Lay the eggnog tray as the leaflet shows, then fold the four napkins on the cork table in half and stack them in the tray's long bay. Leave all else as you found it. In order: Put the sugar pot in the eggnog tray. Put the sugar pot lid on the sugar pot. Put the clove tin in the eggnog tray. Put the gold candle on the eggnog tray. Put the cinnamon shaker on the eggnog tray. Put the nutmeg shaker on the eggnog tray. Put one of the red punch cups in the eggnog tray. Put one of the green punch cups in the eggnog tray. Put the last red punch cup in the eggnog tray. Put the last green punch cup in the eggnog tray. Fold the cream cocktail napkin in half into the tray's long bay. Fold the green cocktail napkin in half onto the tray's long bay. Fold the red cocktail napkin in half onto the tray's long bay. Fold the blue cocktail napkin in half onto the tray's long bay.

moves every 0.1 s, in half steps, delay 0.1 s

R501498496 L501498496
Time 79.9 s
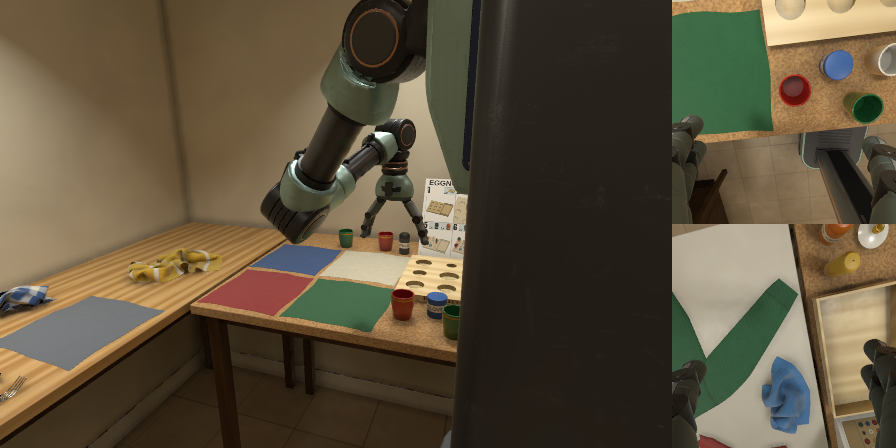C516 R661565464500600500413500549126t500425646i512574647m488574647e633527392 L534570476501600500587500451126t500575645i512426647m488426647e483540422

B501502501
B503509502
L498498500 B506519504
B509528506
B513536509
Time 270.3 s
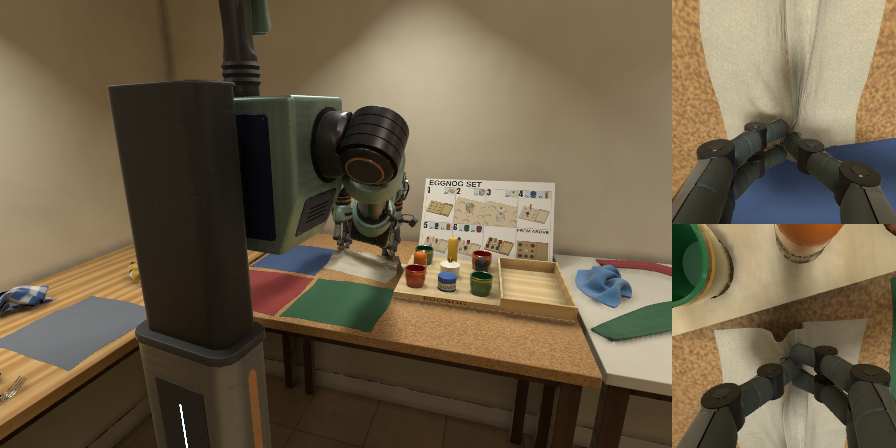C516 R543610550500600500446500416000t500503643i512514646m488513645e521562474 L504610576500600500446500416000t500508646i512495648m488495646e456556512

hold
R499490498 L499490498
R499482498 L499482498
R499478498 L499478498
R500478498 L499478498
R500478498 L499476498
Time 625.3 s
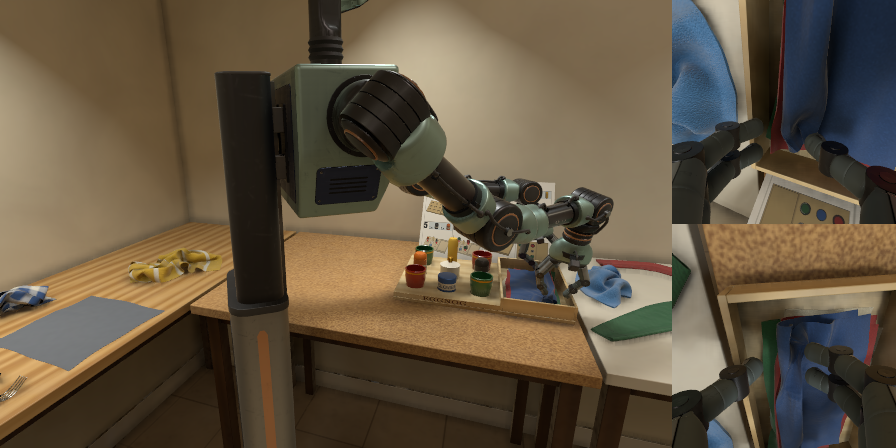C516 R638610480493598521407486533034t500474645i512525646m488525646e571549432 L653610525537593503412534533034t500526645i512475647m488475646e553542514

hold
hold
L494494499
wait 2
L496498499
hold
R496494499 L496494499
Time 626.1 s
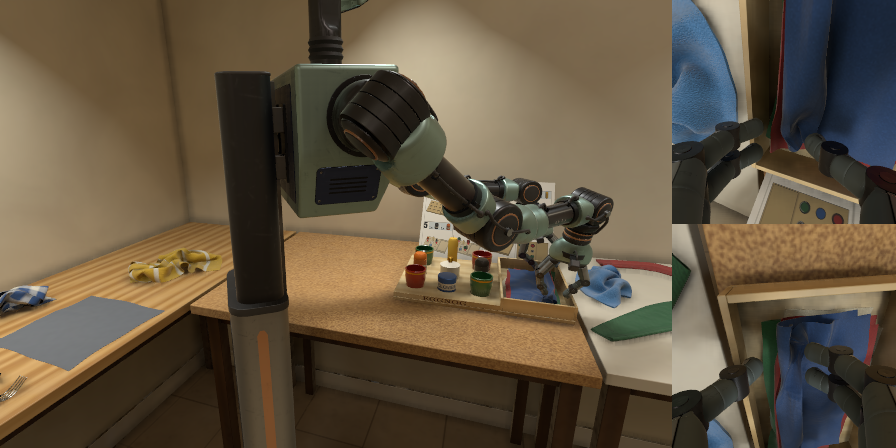C516 R638610480493598521407486533034t500474645i512525646m488525646e571549432 L653609525537593503412534533034t500526645i512475647m488475646e553542514

R496488499 L496486499
R496480499 L494480499
R496474499 L494474499
R496470499 L494468500
R494464500 L494464500500500502500
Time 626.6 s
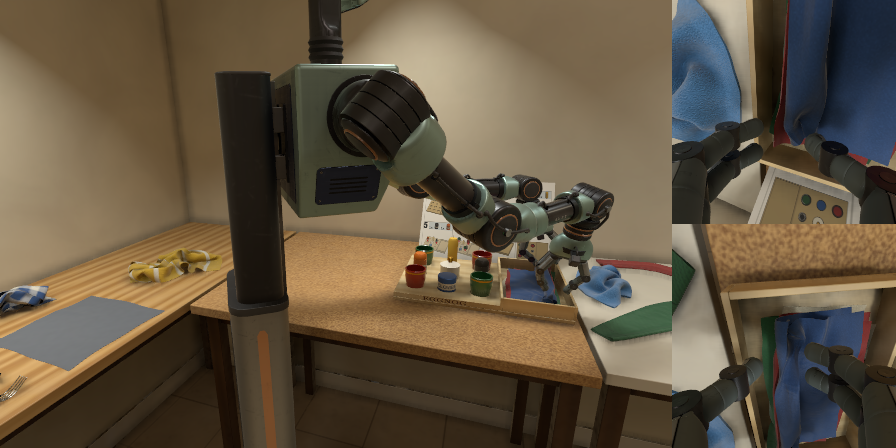C516 R638606480493598521407486533034t500474645i512525646m488525646e570549432 L653606525537593503412534533034t500526645i512475647m488475646e552543513

R489460503499500504500 L489462501499500504500
R484462504499500506500 L487460503500500506500
R484462504500500508500 L483462504500500508500
R483464504500500508500 L483462504500500508500
R483464504500498508500 L482466506500500508500
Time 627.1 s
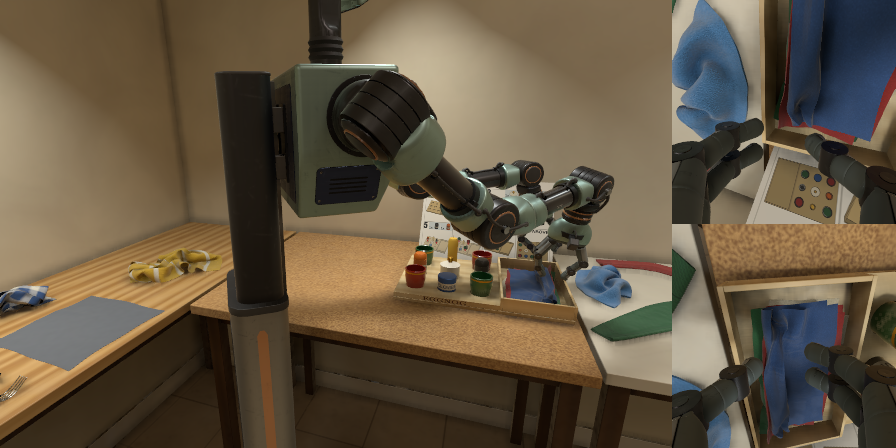C516 R635597482489597521407482533034t500474645i512525646m488525646e570548434 L650596526533594502411531533034t500526645i512475647m488475646e552544513

R482466506500498508500 L482468506500500508500
R484470504500500508500 L484470504500500508500
R485474502500500508500 L485472502500500506500
R487476503500498506500 L487476503500500506500
R487480503501500504500 L487482501500500506500
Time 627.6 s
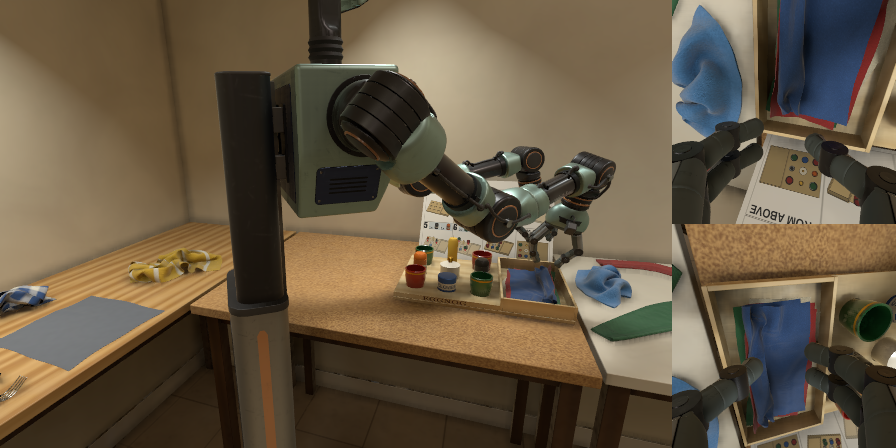C516 R631589483481596520409476532034t500474645i512525646m488525646e572545435 L647588527527596502409524532034t500526645i512475647m488475646e553542514

R489482501501500504500 L489482501
R492486500 L492486500500500502500
R494490499500500502500 L494490500500500502500
hold
R498498500
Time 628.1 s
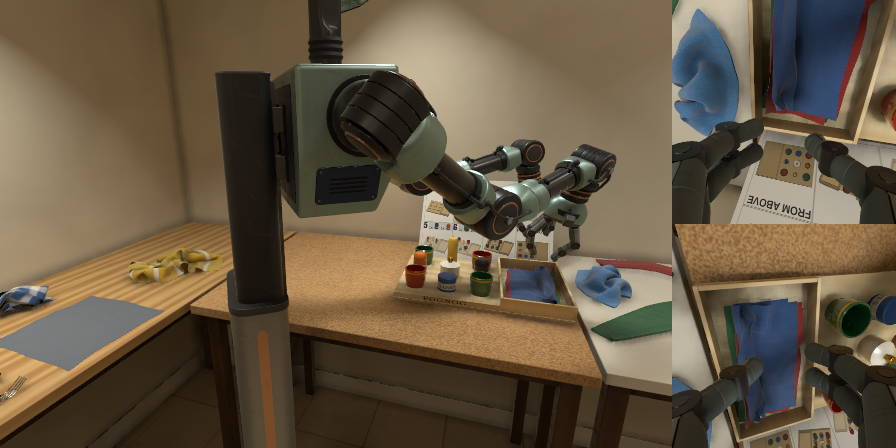C516 R629585484478595521409472532034t500474645i512525646m488525646e572545436 L645585528523597502408521532034t500526645i512475647m488475646e553541514

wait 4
L499498498
hold
hold
hold
R500494494500500498500t500491500i500509500m500509500 L497494503500500498500t500509500i500491500m500491500
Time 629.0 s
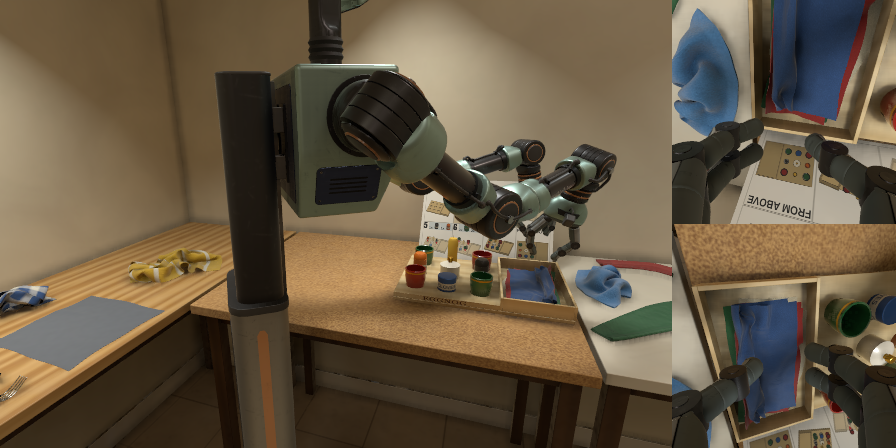C516 R629585484478595521409472532034t500474645i512525646m488525646e572544436 L645585528523597502408521532034t500526645i512475647m488475646e553541514

R500490490501500496500t500483500i500518500m500517500 L496490509501500496500t500517500i500483500m500483500
R501488486501500494500t500475500i500525500m500524500 L492488515501500494500t500524500i500476500m500476500
R502484482502500492500t500476500i500528500m500527500 L492484516502500492500t500524500i500472500m500473500
R503482478502500490500t500472500i500528500m500524500 L493482519504500491500t500528500i500473500m500472500
R505482479504500491500t500473500i500522501m500522501 L493482521504500491500t500526500i500476500m500473499
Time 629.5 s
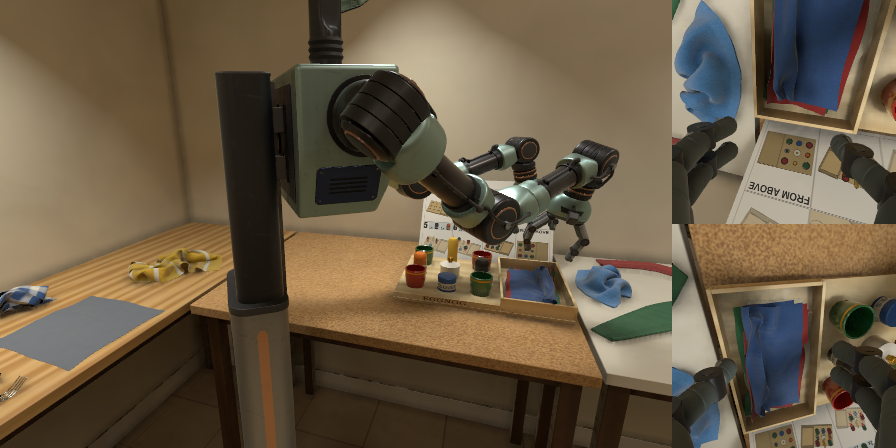C516 R631582480483596522408477532087t500448646i512552647m488551647e571547435 L644582531528596504409525533086t500552646i512449647m488449647e552544515

R505484481504500491500t500483500i500513500 L491484518502500490500t500519500
R505484481502500492500t500493500i500509499m500510500 L494484517502500492500t500509500i500489499m500490499
R504486483501500494500t500496499i500505499m500506499 L494486515501500494500t500504499i500495499m500497500
R503488486501500494500t500497499 L495488513501500494500
R500490490501500494500t500498499 L496490509501500494500
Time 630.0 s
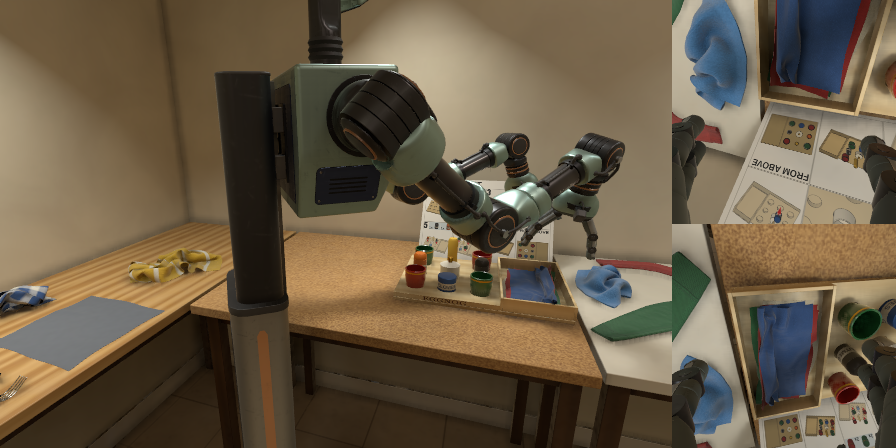C516 R633578476490596525407482531126t500426646i512573647m488572647e570550432 L643579536535594506411531533126t500574646i512426647m488426646e549548516

R500492492 L496492507503500497500
R499494496500500498500
Rm500501500
R498498500
hold
L498496500
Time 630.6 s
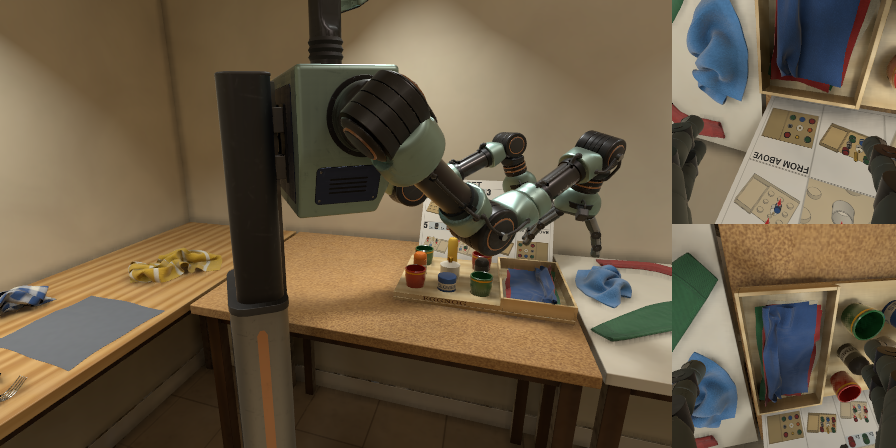C516 R633577474492597525406485531126t500425645i512574647m488574647e569551432 L643578538537593507412532534126t500575645i512426646m488426646e548549517

R498492500e504490499 L498488500e501490502
R498480500e504476499 L496478499e501478502
R498464500e502462499 L497464497e501464502
R496454499e504454499 L497454497e501456502
R496444499e506450501 L498444500e505450503
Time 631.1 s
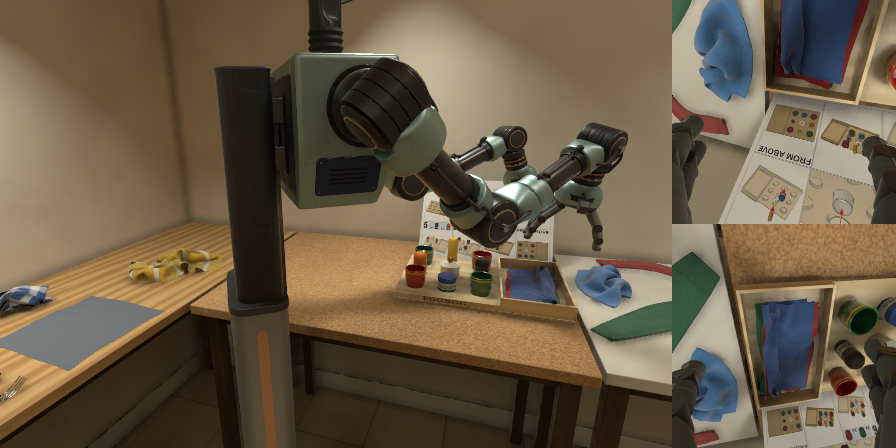C516 R633572475492597525406485531126t500425645i512574647m488574647e569547432 L643572538537593507412532534126t500575645i512426646m488426646e548545517

R497448497e506452500 L498450500e503452503
R499454498e504454499 L498454500e503454503
R498458500e504454499 L498456500e501456502
R498458500e504456499 L499456498e501456502
R496458499e504458499 L496460499e501458502
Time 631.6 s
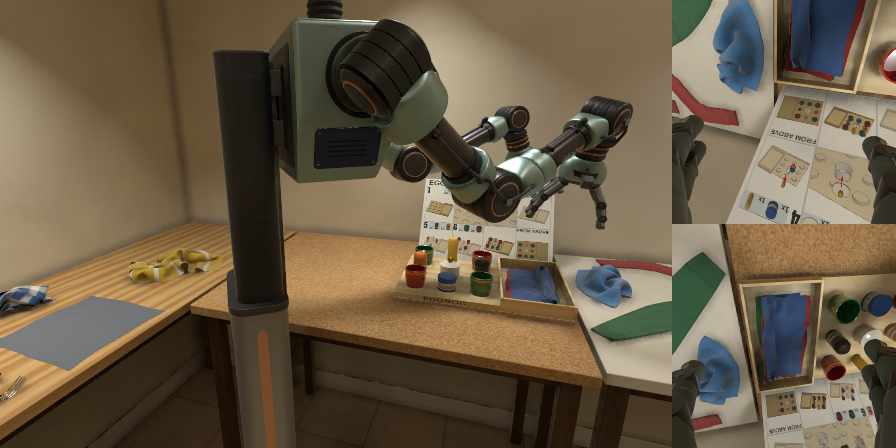C516 R633559475492597525406485531126t500425645i512574647m488574647e570535432 L643559538537593507412532534126t500575645i512426646m488426646e548533517

R497458497e504456499 L496458499e501456502
R498458500e504454499 L498456500e501454502
R498458500e504454499 L499458498e501454502
R498456500e504456499 L499458498e501456502
R496460499e502458499 L496460499e501458502
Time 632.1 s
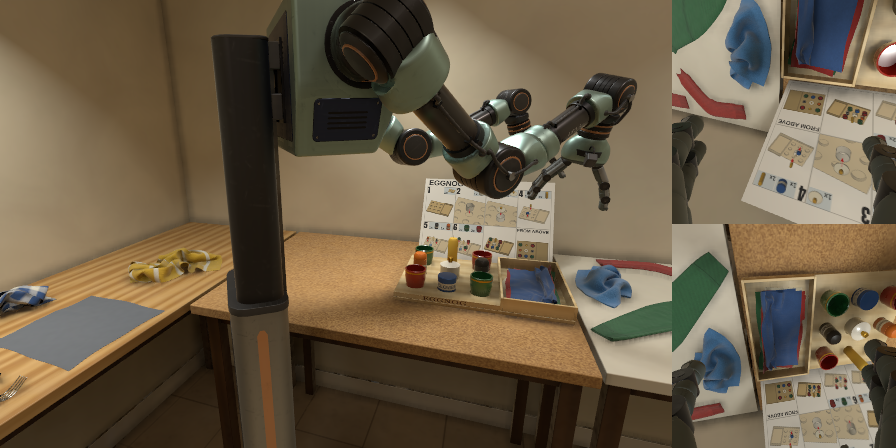C516 R633548475492597525406485531126t500425645i512574647m488574647e569524432 L643548538537593507412532534126t500575645i512426646m488426646e548522517

R496466499e500460498 L496466499e500460502
R497478497e500468498 L498478500e500468502
R499492498
hold
L498496500
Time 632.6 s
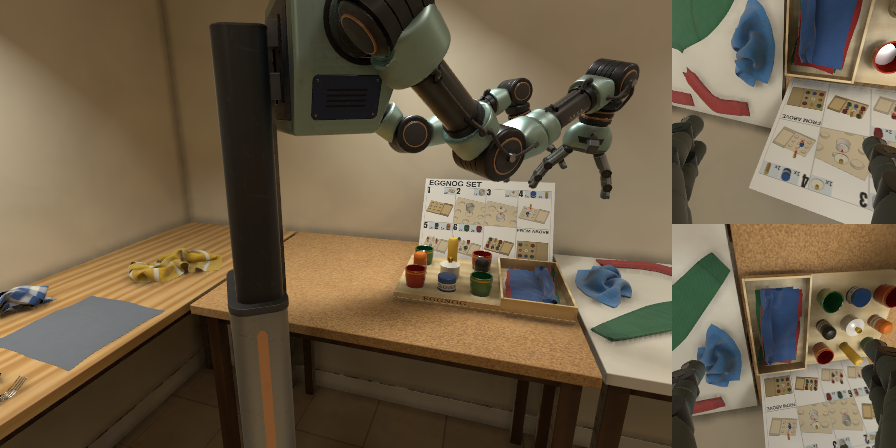C516 R633543474492597525406485531126t500425645i512574647m488574647e569516431 L643543538537593507412532534126t500575645i512426646m488426646e548514517

R498496500
hold
hold
hold
hold
